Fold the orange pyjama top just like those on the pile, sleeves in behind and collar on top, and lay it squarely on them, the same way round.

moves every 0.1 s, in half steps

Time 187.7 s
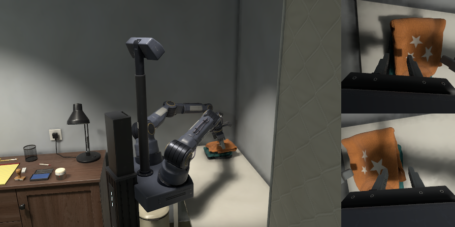C516 R581705754528594520515516402048e549628668 L577705792532594487510483402042e489638762

hold
hold
hold
R500512496 L498510496
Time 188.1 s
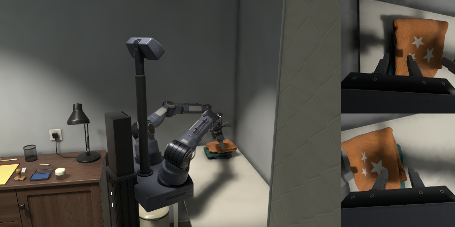C516 R581705754529594520512517402048e548628668 L576705792533594487512482402042e489638762

R500524496 L499524498
R500530496 L499530498
R498526496 L501526497e504524498
R498522496 L498520496e503522501
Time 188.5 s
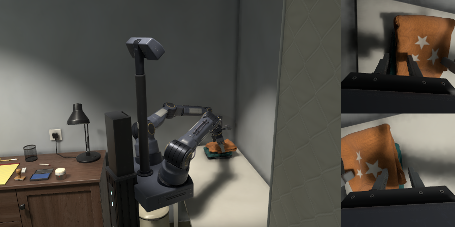C516 R581711754529594520512517402048e548631669 L576711792533594487512482402042e489641762

R498518496 L498518496
R500514496 L498514496
R500514496 L498512496
R499510498 L499508498
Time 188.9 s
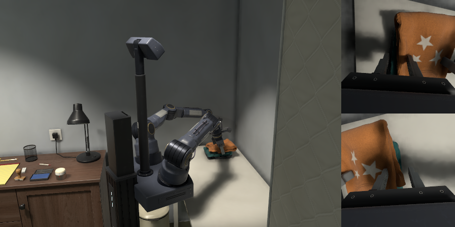C516 R581715754529594520512517402048e548633670 L576714792533594487512482402042e489643763

R499508498 L499508498
hold
hold
hold
hold
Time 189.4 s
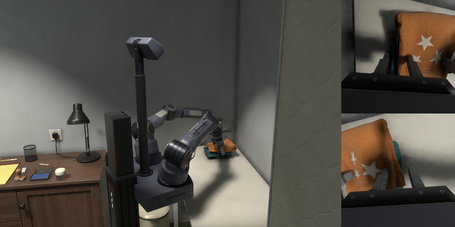C516 R581715754529593521512518402048e548634670 L576715792533593487512482402042e490644762

hold
R500504496498500501500
R498504496498500501494 L498504496503500501495
R499502498501500502500 L499502494500500500500
R498500501503500501488 L498500492498500501490
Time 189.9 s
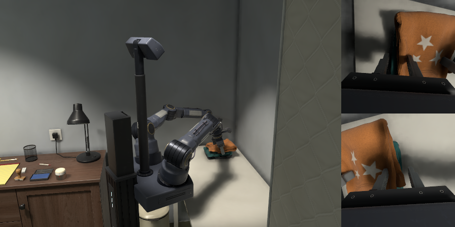C516 R581715755528593522512519403040e549634670 L576715792533593486512481403042e490644763

R497500503504500500500 L500500491496500500500
R496500502504500500493 L499500489496500500485
R497500503504500500500 L498502492496500500500
R497502503504500500490 L498502492496500500495
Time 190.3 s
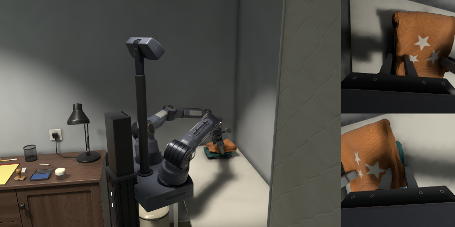C516 R581715756528593525512523403023e549633669 L577714790533593482512477403023e490645762

R497500503505500502490 L500502491493500499500
R499502503505500502493 L498502492493500499493
R497500503507500501500 L499502489494500501500
R497502503507500501495 L498500492494500501492
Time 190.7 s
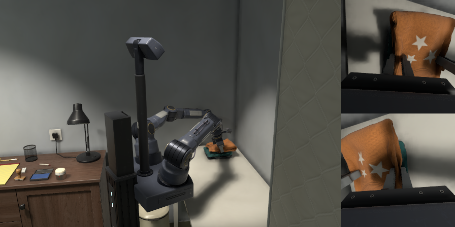C516 R581714758528591530512528405010e550632668 L577714789534591478512472405010e491646762

R497500503507500501500 L499500489493500499492
R497502503 L498502492495500498500
R496500502503500501500 L499502494
hold
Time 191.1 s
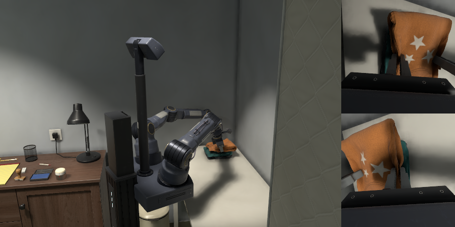C516 R581714759527591532511531405009e550632668 L577714789535590475512469406008e491647762

hold
R498502496500498500495
R497502497500498500495
R497500499500500500495
hold
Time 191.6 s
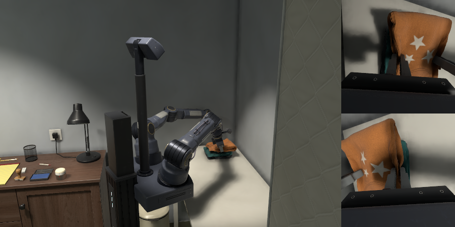C516 R581714759527590533512531406009e551631668 L577714789535590475512469406008e491647762

hold
R498502496
hold
R498502496
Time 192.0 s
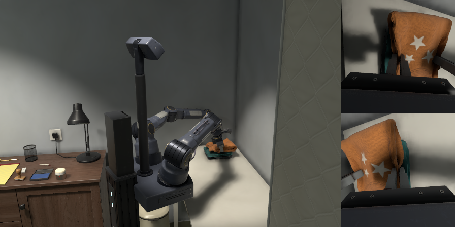C516 R581714759527590533512531406006e551631668 L577714789535590475512469406008e491647762

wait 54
R498492496 L499492494
R498482496 L499482494
R498476496 L498476496
R498476496 L498476496
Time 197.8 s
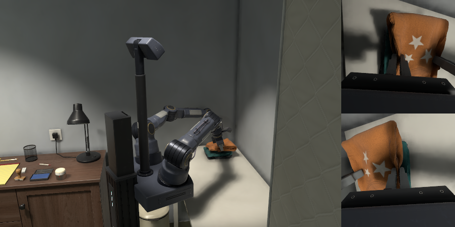C516 R581712759527591532512530405006e551630667 L577712788535590475512469406007e490645762

R499480498 L498480496
R497484499 L498486496
R492490497 L495490498
R488492497 L488492497
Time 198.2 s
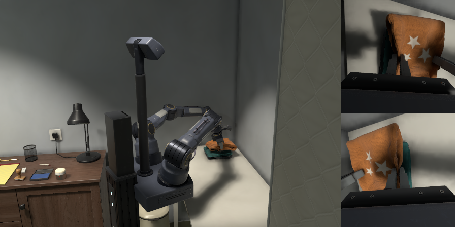C516 R580709759527591533512530405006e550628667 L577709788535590475512469406007e490643762

R480496496 L479494497
R472496496e499496498 L472494497
R467496495e497494499 L467496495
R467496495e492490502 L465496496
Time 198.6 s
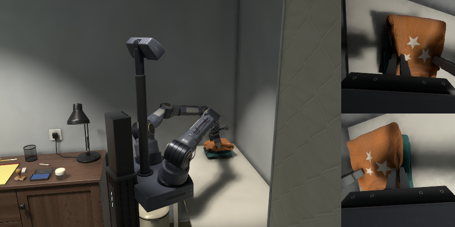C516 R576708759527591533512530405006e550626667 L572708788535590475512469406007e483641765

R470496496 L469496495
R474498497 L473498495
R478502495 L480500496
R482504495 L483504497
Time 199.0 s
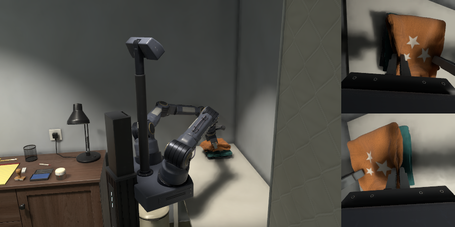C516 R569708758527591533512530405006e547623667 L566708788535590475512469406007e477639767

R485508496 L485508496
R487512495 L485512496e489514505
R487518495 L487516495
R489518494500500500509 L489518496501500502509
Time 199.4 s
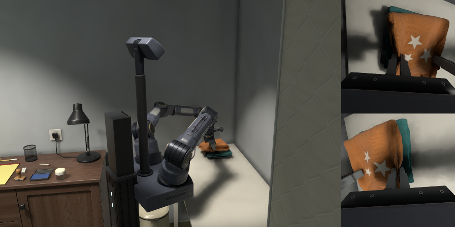C516 R567711758527591532512530405006e546623668 L563711788535590475512469406007e474640768

R494512492496500500500 L492512502505500502500
R499504487488500499525 L496504506512500501525
R500502485486500498500 L496500511514500502500
R500500485486500498518 L496498511514500502515
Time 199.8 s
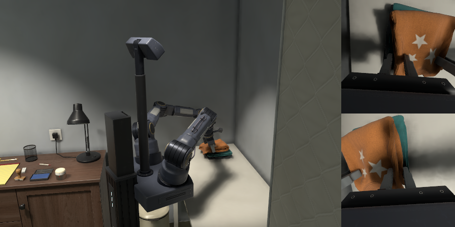C516 R566713756528592526512524404030e545625670 L562713789533592481512475404032e473639768

R501498484488500499500 L498498510512500501500
R501498484490500498503 L498498510512500501500
R501498484490500498500 L498498510510500502500
R501498484491500500500 L498496510510500502505
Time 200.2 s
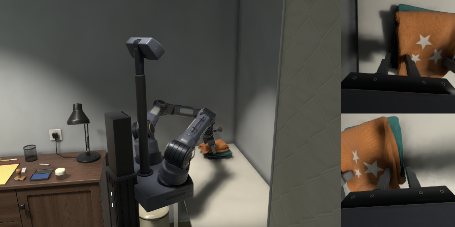C516 R566713753529594519512516402037e544626670 L562713792532594488512483402035e473637768

R502496486491500500500 L499496512509500500500
R502494486491500500500 L498494510509500500500
R502482490493500499500 L500482504507500501500
R504468494497500497503 L502466499505500502500
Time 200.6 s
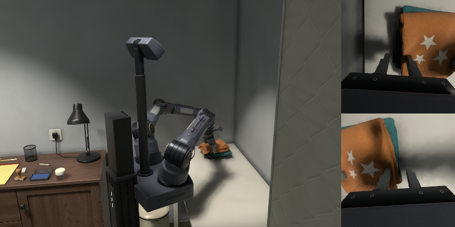C516 R567712751529595513512510401037e543626671 L561712794532595494512489401040e473634767

R505458496497500499500 L504458498504500500500
R503458497497500499500 L504458498504500500500
R504458500497500499500 L504458498
R504462498497500499500 L504460498503500501500
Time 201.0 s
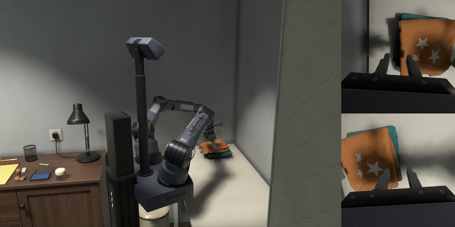C516 R568703751530595511512508401040e542623670 L562703794531595496512492401040e474629766

R503474497 L503474497
hold
L499498498
L499498498
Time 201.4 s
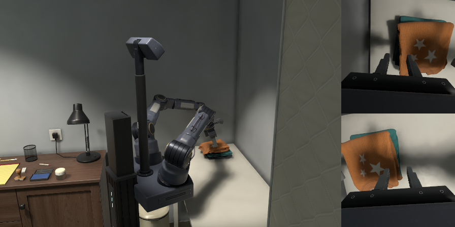C516 R568700751530595510512507401040e542622670 L563700794531595497513493401040e474627766

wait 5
L499498498
hold
L499498498
hold
hold
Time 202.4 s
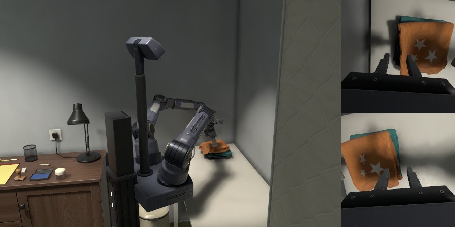C516 R568700751530595510512507401040e542622670 L563700794531595497513493401040e474627766

R499494483499490498507 L502494495502500499505
R498490468499480498514 L507492490502500499510
R497488460498476496500 L509492485503500501500e508502498
R494490459498476496521 L510494482503500501515e508502498
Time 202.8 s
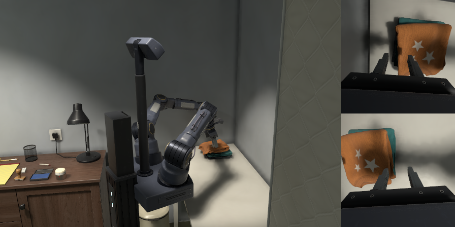C516 R568699746530594513523506403044e545615665 L564700793531595498513494401046e475627765

R494490459498476496500 L511496477e507498497
R497488460498476496509 L512498474504498500505e509494496
R497488460498476496500 L515500466
R496488462499478498508 L517502461504498500505
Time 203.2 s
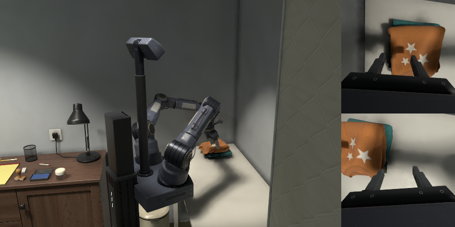C516 R567697737530594518542504409074e548607658 L567700787531595501513496401065e476625764

R495490460499478498500 L516504459503496501500
R495490460498476496507e519476465 L517506457502496499505
R495490460498476496500e519478465 L516508459502498499500
R495490460498476496507e517478466 L515508465504498500505
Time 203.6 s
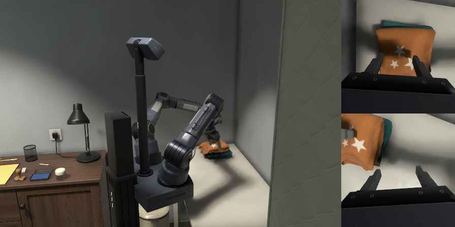C516 R566695731529593522555502417083e552601650 L570701780531595503516498401070e478623763

R495490460498476496500 L512508473
R497490464498478496500 L509508481503496501500
R497492475499486498500 L504512489
L504512494
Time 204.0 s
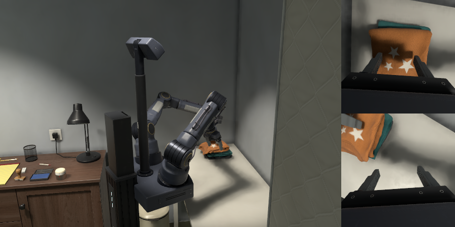C516 R565694724528593525567500426090e554596644 L572704776530595505518500402075e481622762

L504514498
L504514498
L501516497
L501518497
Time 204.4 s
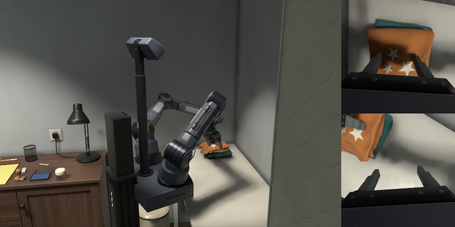C516 R565694724528593525567500426090e554596644 L573708776530595505518500402075e482624762

L499520498
L501518497
L504512498
L508502498
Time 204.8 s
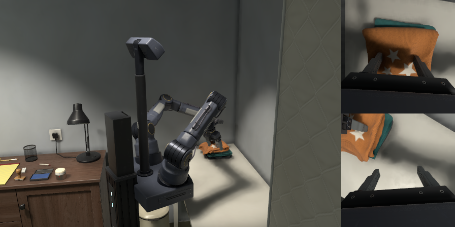C516 R565694724528593525567500426090e554596644 L574711776530595505518500402075e484626762

L510498498502502499500
L512498497
L512498497
L512498497
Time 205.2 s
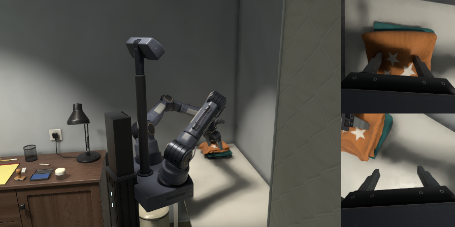C516 R565694724528593525567500426090e554596644 L576711776530595505517500401075e486627762

L512498497500502500500
L513498499
L513498499
L510498498
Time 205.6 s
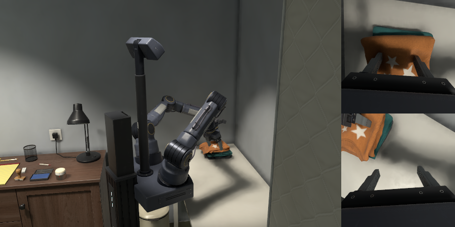C516 R565694724528593525567500426090e554596644 L579711776530595505516500401075e488628761

L505498497
hold
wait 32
L499500498
L499504498
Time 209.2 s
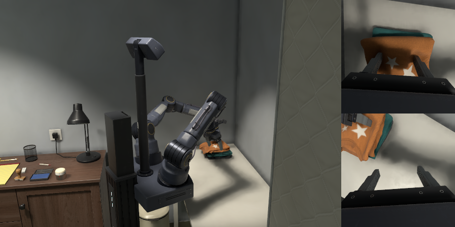C516 R565694724528593525567500426090e554596644 L579711776530595505516500401075e488629761

L499506498
L501506497
L504502498
L507500497500502500500e507516501
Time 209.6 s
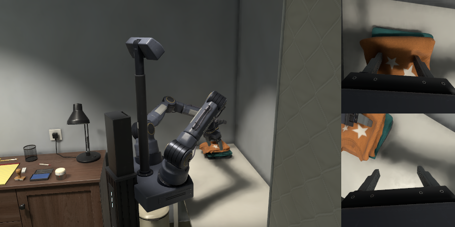C516 R565694724528593525567500426090e554596644 L579712776530595505516500401075e489630761

L510500498
L511502499
L512500497502502499500
L512500497
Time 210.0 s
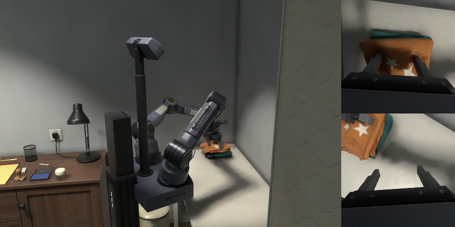C516 R565694724528593525567500426090e554596644 L582712776530595504514500401075e490632761

L510500498500502500500
L510500498
hold
hold
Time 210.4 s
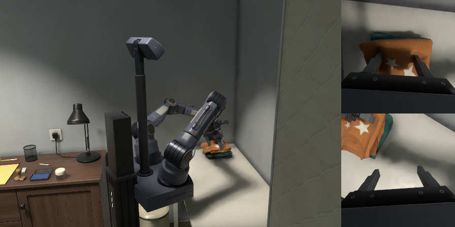C516 R565694724528593525567500426090e554596644 L583712776530595504513499401075e492633760

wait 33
L507500497
L510500498502502499500
L512500497
L512500497
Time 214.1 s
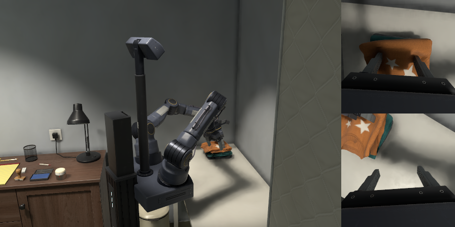C516 R565694724528593525567500426090e554596644 L584712776530595504512500401075e493633759

L512500497
L512500497
L512500497500502500500
L512500497
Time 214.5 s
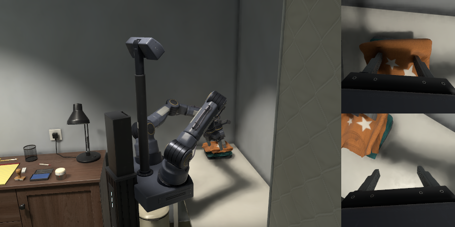C516 R565694724528593525567500426090e554596644 L586712776530595504512500401075e495634759

L514500496
L513500499
L513500499502502499500
L510500498
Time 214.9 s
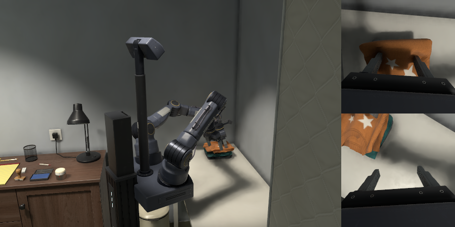C516 R565694724528593525567500426090e554596644 L589712776530595503511500401075e497636757

L507500497
hold
hold
hold
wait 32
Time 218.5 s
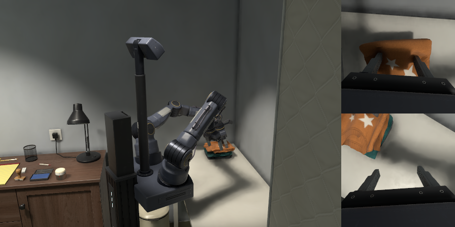C516 R565694724528593525567500426090e554596644 L590712776530595503510500401075e498636757

R499494498502494499500 L501488497
R499490498504488498503 L501474497500500500503
R501488497504486498500 L498466496
R501488497502486499505 L497464497502500499505
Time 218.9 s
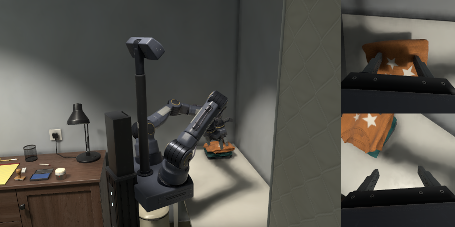C516 R565692724526592528573500431095e555595642 L590707776530595503510500401080e498634757

R501488497502486499500 L494466496
R499488498502486499500 L494466496500500500503
R499488498502486499500 L492464497
R498490496502486499503 L490464498499498503504
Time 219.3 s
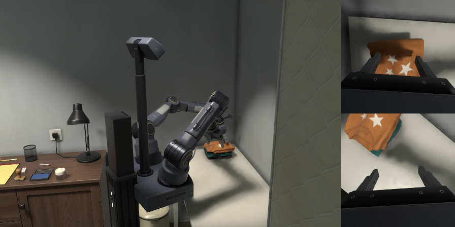C516 R565690724524592532579501438095e556595639 L589702776530595503510500401083e496629757

R500490496504486498500 L488464497498498505500
R499488498504486498500 L487464495499500507503
R499488498502486499500 L485464496501500506500e499490498
R499488498502488499504 L485464496500500504503
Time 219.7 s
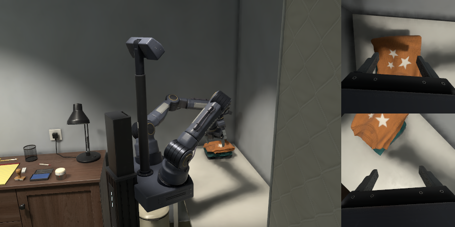C516 R566688724521591536585501447102e558594636 L586694776526597503511500401093e495625756

R499488498502486499500 L481464498500500504500
R498488496504486498500 L479462497500500504504
R500490496504486498500 L478462495499500507500
R499488498504486498503 L476462496499500507503
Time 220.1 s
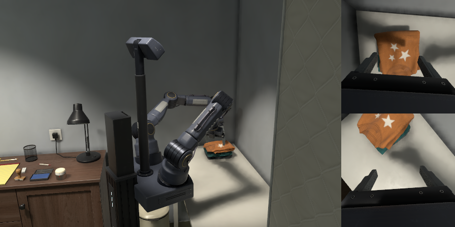C516 R565686724518590540590501456105e560594633 L582686775522598502511500401100e493621756

R499488498502486499500 L476464496
R499488498502486499500 L473464495500498504503
R498488496502486499500 L470462496499498507500
R498490496502486499503 L470460496499500507504
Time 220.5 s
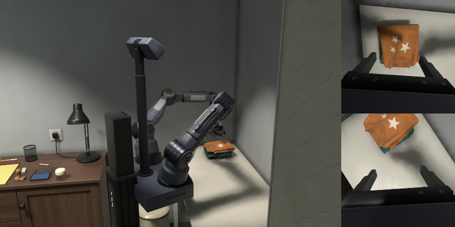C516 R565683724515589542594501466108e562594630 L576679775518598502512500401107e489615755

R499490498502486499500 L470462496500500504500
R499488498504486498500 L467460495500500504503
R499488498504486498500 L465460496500500504500
R498488496502488499500 L469462495498500505500
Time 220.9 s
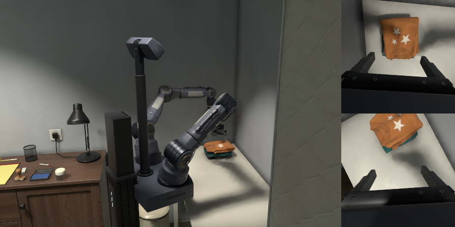C516 R565682724511588545597500476108e564595627 L569671775515599502512500401110e485610755

R501492497502492499500 L480476496
L492490497
hold
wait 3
R497500497
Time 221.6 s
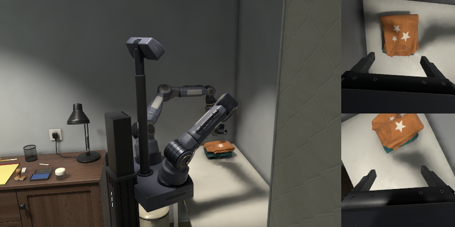C516 R566681724510588546598500478108e565595626 L568669775514599501512499401110e483608755

hold
hold
hold
L507530497502496499500e506520508
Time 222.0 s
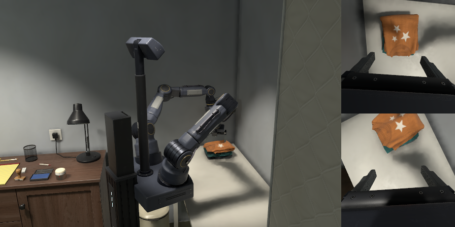C516 R565681724510588546598500478108e564595626 L568669775514599501512500401110e483608755

L514562496503494497496
L518576496502494495500
L516570497502494495494
L515566495500494496500
